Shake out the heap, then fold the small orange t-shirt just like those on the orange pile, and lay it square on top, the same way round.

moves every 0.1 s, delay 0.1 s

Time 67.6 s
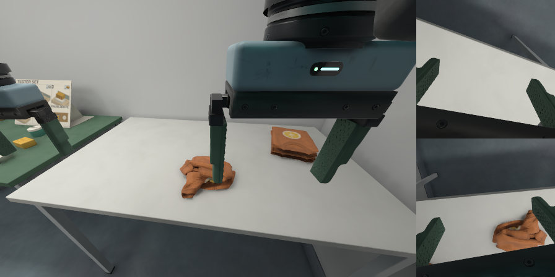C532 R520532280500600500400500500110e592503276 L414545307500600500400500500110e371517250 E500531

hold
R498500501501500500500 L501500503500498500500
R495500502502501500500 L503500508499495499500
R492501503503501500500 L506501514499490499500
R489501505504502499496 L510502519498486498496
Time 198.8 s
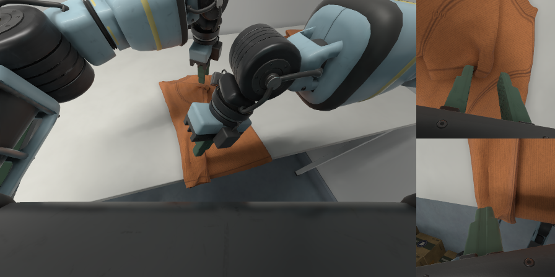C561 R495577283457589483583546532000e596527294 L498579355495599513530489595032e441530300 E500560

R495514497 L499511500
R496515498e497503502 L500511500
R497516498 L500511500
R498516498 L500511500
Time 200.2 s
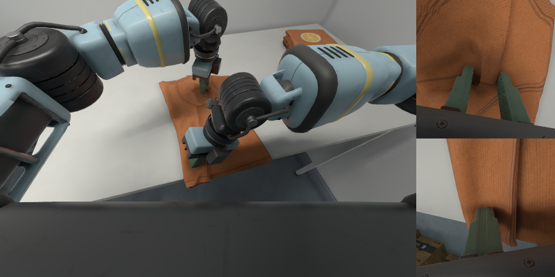C561 R492591281457589484583546532000e593534295 L498590355495599513529489595023e441536301 E500560

hold
L500499500500500500490
hold
hold
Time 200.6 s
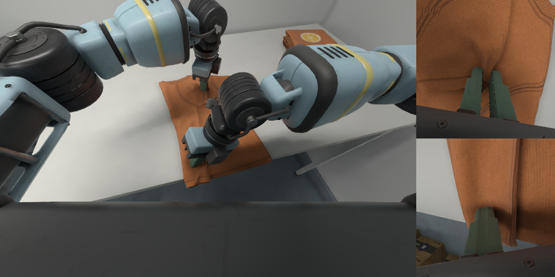C561 R492591281457589484583546532000e593534295 L498590355495599513529489595011e441536300 E500560

hold
L500501500500500500495
L500501500500500500495
hold
hold
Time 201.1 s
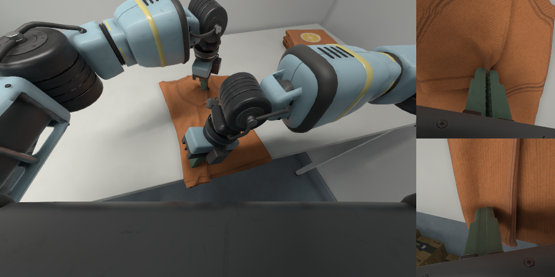C561 R492591281457589484583546532000e593534296 L498590355495599513529489595003e441536301 E500560

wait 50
L495492498501503500500
L490485496501507501500
L487482494501508501500
L487484493500507502500
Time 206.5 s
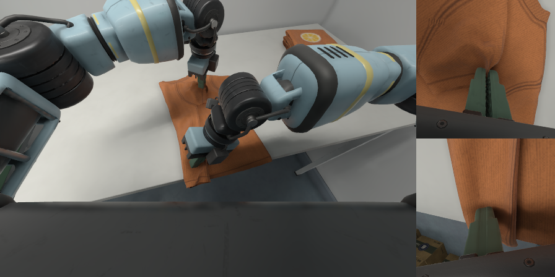C561 R492591281457589484583546532000e593534296 L495586354495599514535488593003e438534301 E500560

L485485494500507502500
L484487494501508501500
L484489493501508501500
L483489492500508502500
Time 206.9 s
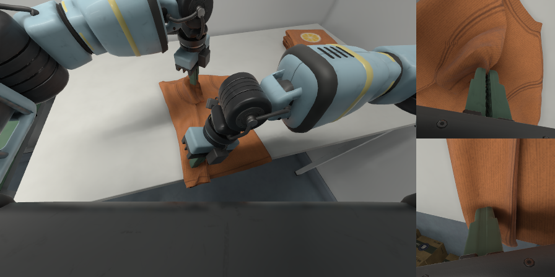C561 R492591281457589484583546532000e593534295 L489580351495598516545488588003e430530300 E500560

L481491491499510502500
L480493491498513502500
L478494491498514502500
L476494490498514502500
